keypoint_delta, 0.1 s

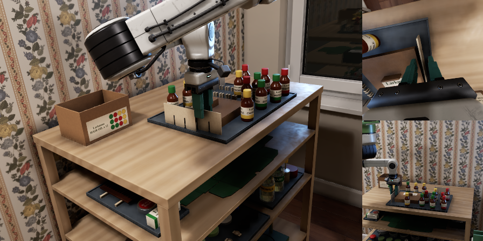R 37 344 891, 0 100 0, -64 0 -77, 30. Base. Camera 412, -3 38 92, 100 8 0

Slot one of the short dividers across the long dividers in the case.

R500500500481500477520500523
